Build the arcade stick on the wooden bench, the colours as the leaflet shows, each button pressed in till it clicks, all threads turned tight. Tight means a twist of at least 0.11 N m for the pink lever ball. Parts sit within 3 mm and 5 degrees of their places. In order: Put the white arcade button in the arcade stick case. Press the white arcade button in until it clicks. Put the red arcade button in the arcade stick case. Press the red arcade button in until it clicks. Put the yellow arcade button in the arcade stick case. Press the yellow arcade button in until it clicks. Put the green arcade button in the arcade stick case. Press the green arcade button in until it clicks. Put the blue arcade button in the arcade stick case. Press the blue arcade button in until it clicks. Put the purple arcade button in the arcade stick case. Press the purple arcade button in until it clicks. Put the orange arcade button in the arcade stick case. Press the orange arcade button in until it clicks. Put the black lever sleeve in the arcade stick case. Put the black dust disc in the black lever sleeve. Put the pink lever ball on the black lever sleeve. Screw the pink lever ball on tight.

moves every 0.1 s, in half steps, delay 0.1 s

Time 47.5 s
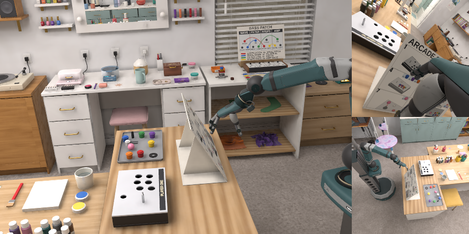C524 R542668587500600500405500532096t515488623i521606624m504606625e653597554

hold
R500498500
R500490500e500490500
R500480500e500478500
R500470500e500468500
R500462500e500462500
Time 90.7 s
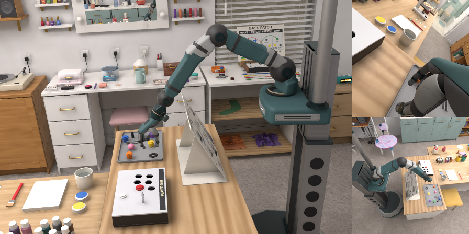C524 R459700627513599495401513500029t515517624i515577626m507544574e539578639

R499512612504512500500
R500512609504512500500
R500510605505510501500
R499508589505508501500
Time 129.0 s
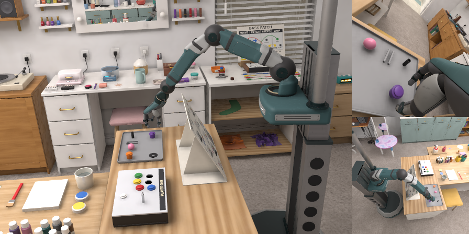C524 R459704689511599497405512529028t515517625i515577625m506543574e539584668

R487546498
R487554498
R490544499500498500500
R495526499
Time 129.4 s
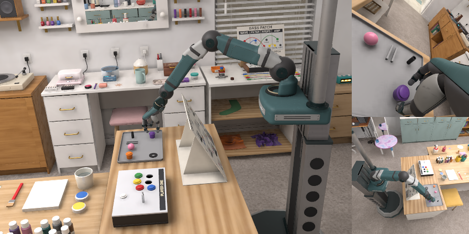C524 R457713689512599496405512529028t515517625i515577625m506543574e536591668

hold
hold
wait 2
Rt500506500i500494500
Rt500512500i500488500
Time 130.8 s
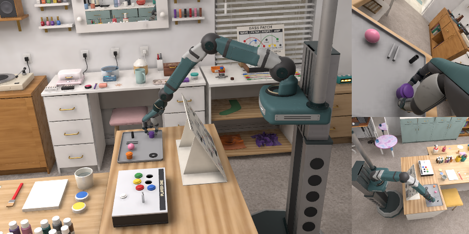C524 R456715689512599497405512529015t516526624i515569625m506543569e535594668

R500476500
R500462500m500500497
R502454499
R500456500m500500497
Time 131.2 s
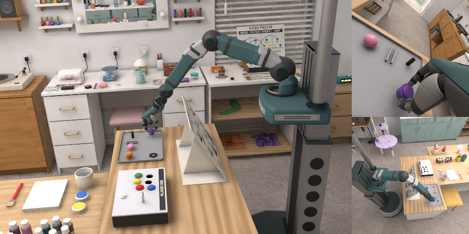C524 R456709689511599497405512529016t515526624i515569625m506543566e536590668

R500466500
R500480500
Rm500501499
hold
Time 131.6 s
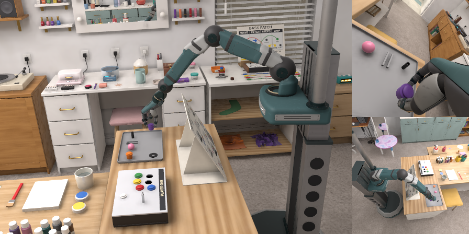C524 R457703688511599497405512529016t515526624i515569625m506543564e539585667

hold
R501496467499494498500
R502492429499488498500
R503490400500484500500
R504488390500482500500
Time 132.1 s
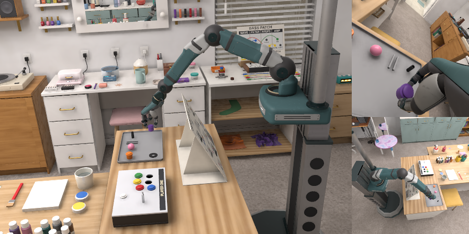C524 R457703682513599497404513525016t515526624i515569625m506544563e539583664

R504488386499480498500
R502488382499480498500
R504490381499480498500
R504488381499478498500
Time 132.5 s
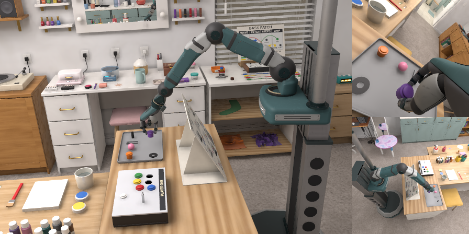C524 R458700658513599499401513511016t515526624i515569625m506544563e539579653

R504488381499478498500
R505488380499478498500
R504488381499480498500
R504488381499480498500
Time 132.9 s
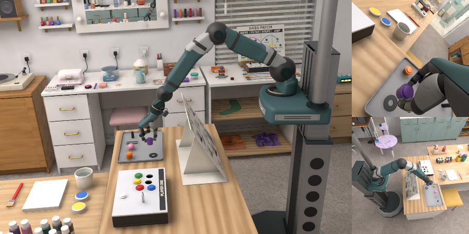C524 R459698634514599501401514495016t515526624i515569625m506544563e540577642

R504488381500480500500
R504488381500480500500
R505488380499480498500
R505488380499480498500
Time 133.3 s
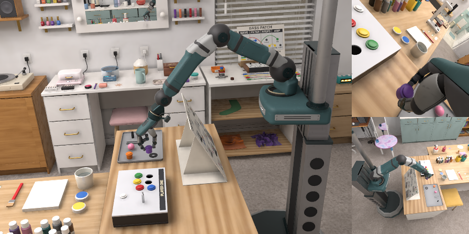C524 R459695610515599503403515480016t515526624i515569625m506544563e541578630

R506490382500480500500
R506490382500480500500
R505490380500482500500
R506496385499484498500
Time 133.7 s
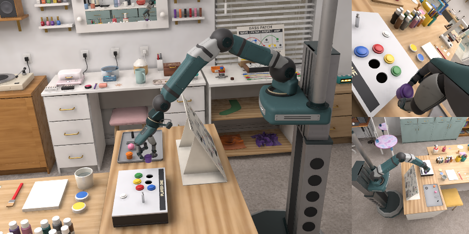C524 R460693586515599505407516466016t515526624i515569625m506544563e542581619

R504514402500486500500
R505530422500488500500
R504534456
R502530485
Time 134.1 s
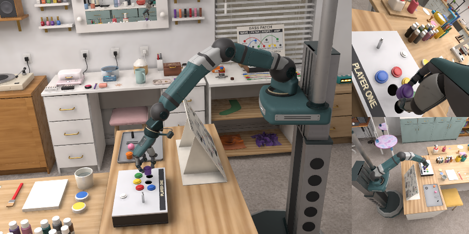C524 R461695565515599507412517456016t515526624i515569625m506544563e542589610

R501520497
R500512500
hold
hold
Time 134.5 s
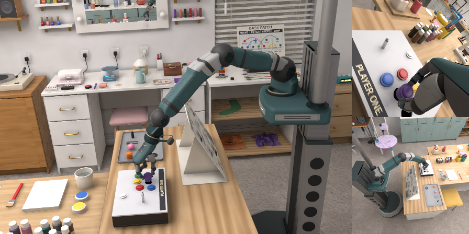C524 R461700563515599507412516456016t515526624i515569625m506544563e541593608

hold
R500502500
R500508500
R500510500
R500508500
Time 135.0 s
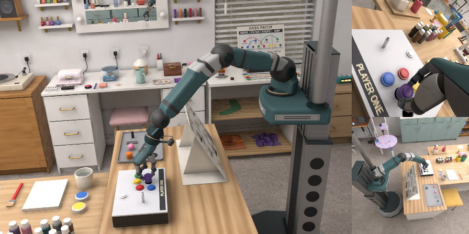C524 R461701563515599507412516456016t515526624i515569625m506544563e541593608

R500508500
R500510500t502507498m500501499
R500508500
hold
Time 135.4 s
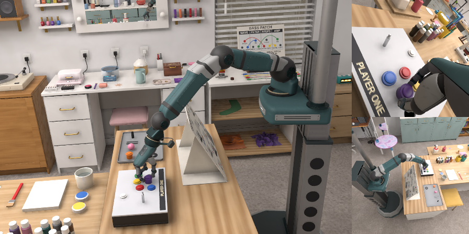C524 R461703563515599507412516456016t515526624i515569625m506545563e540595608

hold
hold
R500502500
hold
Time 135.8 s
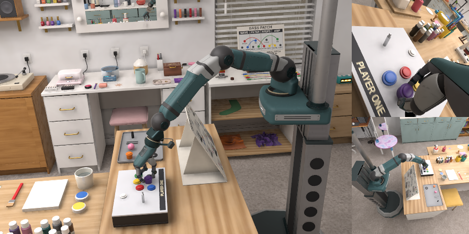C524 R461704563515599507412516456016t516526624i515569625m506545562e540595608

R500502500
R500502500t500505499i501495499
Rt500502500i500498500
Rt500499500i500501500
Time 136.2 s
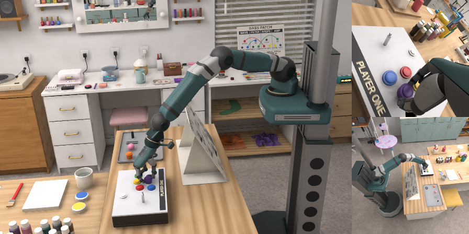C524 R461704563515599507412516456016t516526624i515569625m506545562e540595608

Rt500497500i500503500
Rt500497500i500504500
hold
hold
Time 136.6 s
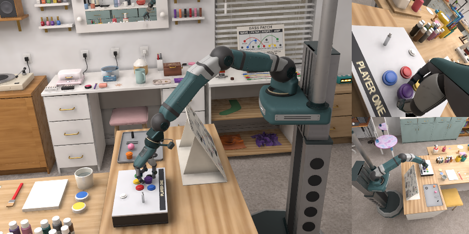C524 R461704563515599507412516456021t516523624i516571625m506545562e540595608

hold
R501498502i500501500
R507484503
R512472504t500499500m500499503
R524476509m500499506
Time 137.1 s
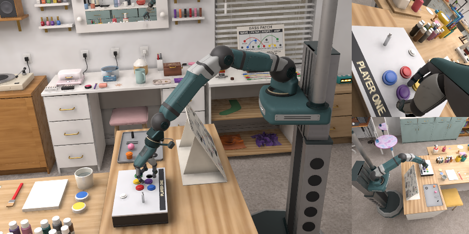C524 R461703563515599507412516456023t516522624i515573625m506545562e541594608

R532488514502498499500t499498500
R522500510m500500506
R509508504m500500506
R503516501m500499505
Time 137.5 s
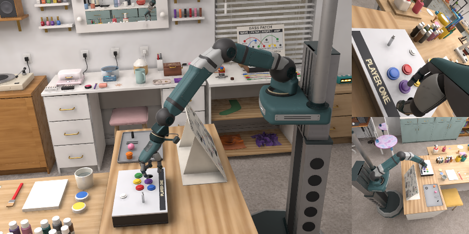C524 R466700565515599507412517455024t516520624i515573625m506544569e543588609

R500518500
R501518502
R501520502m500500501
R503520501i500503501
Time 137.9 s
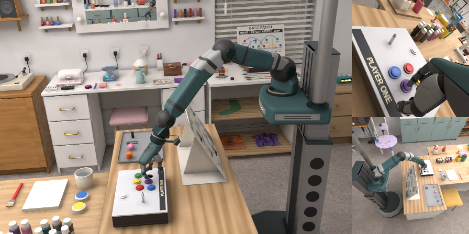C524 R466702565514599507412516455023t515520624i515572625m506543574e542589609

Ri499504501
Ri499506501
hold
R503514505t500497500i500510501
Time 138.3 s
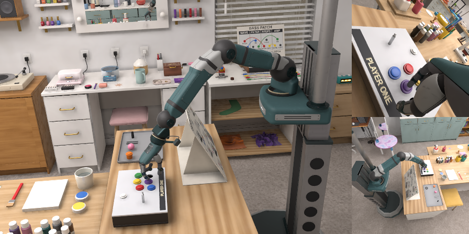C524 R466702565513599507412515455022t515520624i515570624m506543574e542589609

R499488514502504496500i500511502
R493462527501508497500t500498500i500511502
R477454558496516500500i500504500
R465466586495524503500i500497499
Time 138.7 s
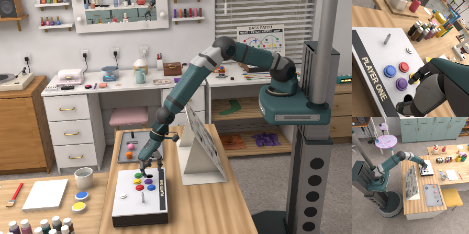C524 R465697569514599506410515458030t515517624i515581626m506543574e543586610

R460492601493528504500i500495499
R458510605493530504500
R459518606493530504500
R457518607491528505500
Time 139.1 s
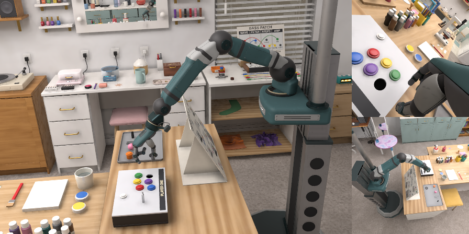C524 R457696589512599497403511477028t515517624i515577625m506543574e541582620

R457520607492528507500
R457520607492528507500
R459518606492528507500
R459518606492528507500
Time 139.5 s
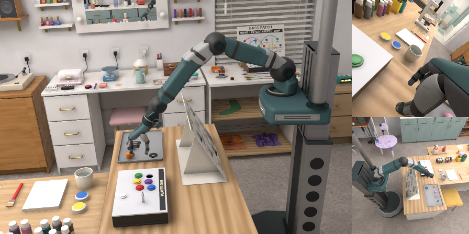C524 R449700608507599491400507495028t515517624i515576625m506543574e537586630

R457518607493526509500
R461518602495524508500
R466514588494522506500
R475510568496516505500
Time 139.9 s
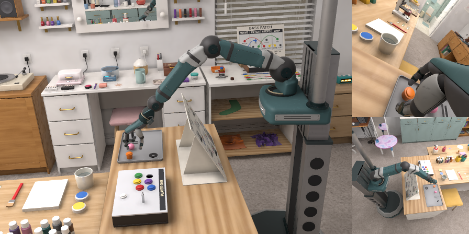C524 R440704629500599485401502514028t515517624i515576625m506543574e533591640

R487506540498510504500
hold
hold
hold
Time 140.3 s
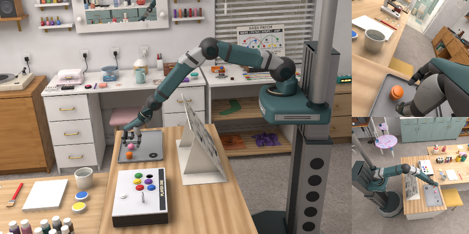C524 R436705638496598483403500522028t515517624i515576625m506543574e532594645

R491524496500498500500
R482546490
R481552488500498500500
R483540491
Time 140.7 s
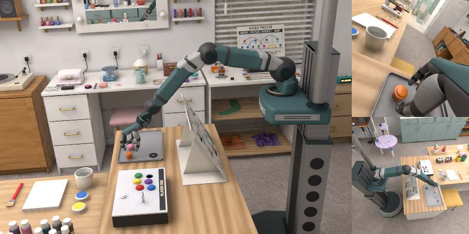C524 R434710637497598483402500522028t515517624i515576625m506543574e530599644

R490522494
hold
hold
hold
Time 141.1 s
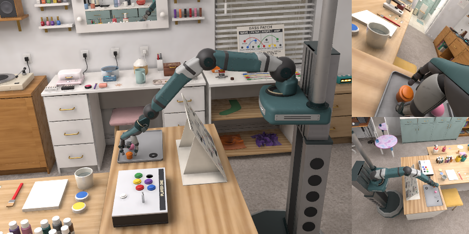C524 R432715636497598483402500521028t515517624i515576625m506543574e529606644

Rt500505500i500495500
Rt500511500i500488500
Rt500511500
Rt500503500i500497500m500500499
Rt501506498i501495498m500500497
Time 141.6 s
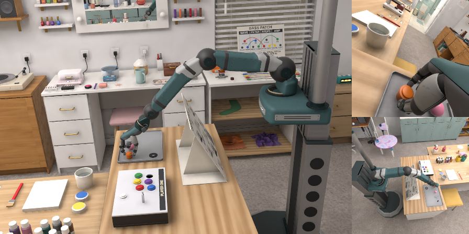C524 R432715636496598483402500521018t515524625i515569626m506543574e529605644

Ri501494498
Rt501509498i501491498m500500497
Rt500508499m500500497
R500498500m500500497
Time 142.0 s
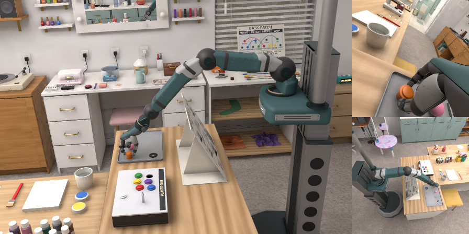C524 R432715636496598483402500521017t515524624i515569625m506543571e529605644

R500488500m500500497
R500476500m500500497
R500462500
R500454500m500500497
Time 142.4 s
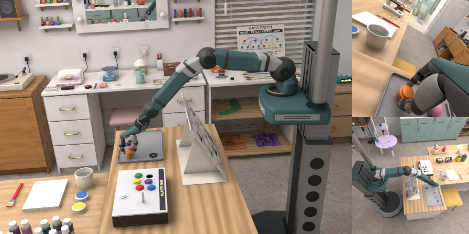C524 R432713636496598483402500521017t515524624i515568625m506543567e529604644

R502456499
R500464500
R500480500m500501498
hold
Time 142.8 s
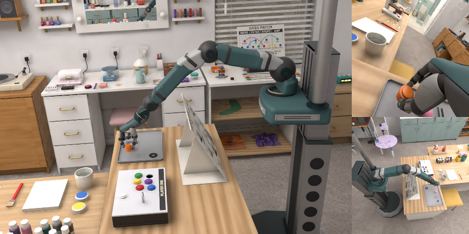C524 R432704636496598483402500521017t515524624i515568625m506543565e531597644

hold
hold
R512494474500494500500
R526488445500490500500
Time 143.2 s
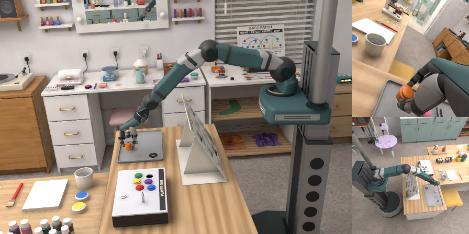C524 R432703636496598483402500521017t515524624i515568625m506544563e531596644

R537482422500486500500
R543480412500486500500
R544480406500484500500
R543480404499484498500
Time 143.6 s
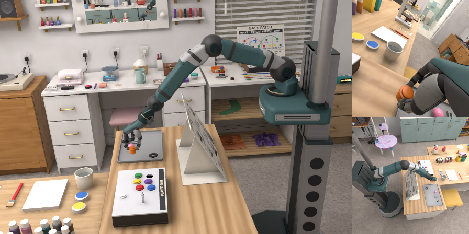C524 R440700619498598483401500511017t515524624i515568625m506544563e534589637

R542480403499484498500
R545480403500482500500
R545482403500482500500
R545480403499482498500
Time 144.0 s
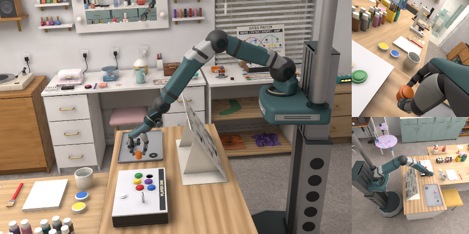C524 R449695599500599483400499498017t515524624i515568625m506544563e538583628

R545484403499484498500
R543488404500484500500
R537508417500484500500
R529524436500488500500
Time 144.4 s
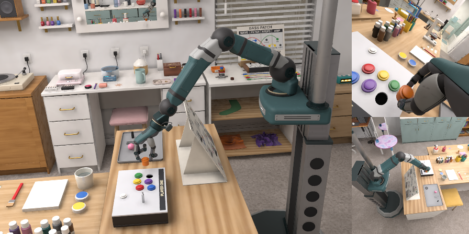C524 R458693580502599483401500486017t515524624i515568625m506544563e543579620

R518532464
R508528486
R502518496t502509498i501493499m500501500
R500512500500500500500
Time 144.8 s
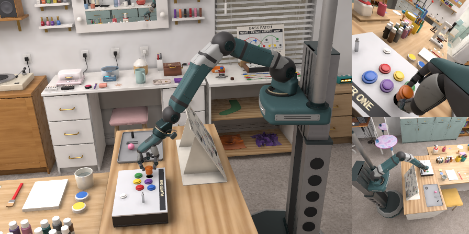C524 R461699574503598483402500483017t515524624i515568625m506545563e543582615

R500506500
R500502500
hold
hold
R500504500t500507499i501491498
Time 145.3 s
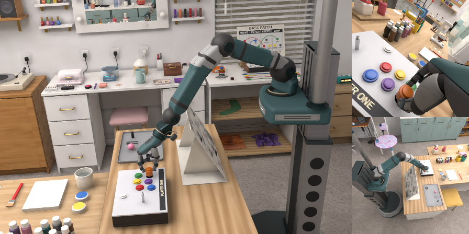C524 R461700574503598483402500482017t516525624i515569626m506545563e542584615

R499508503
R499510503
R501508502
R500510500
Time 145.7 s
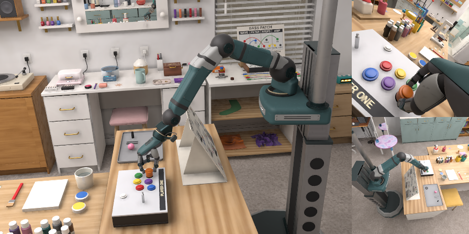C524 R461701574503598483402500483018t516524624i515569625m506545563e542585615

R500512500
hold
R500502500
hold
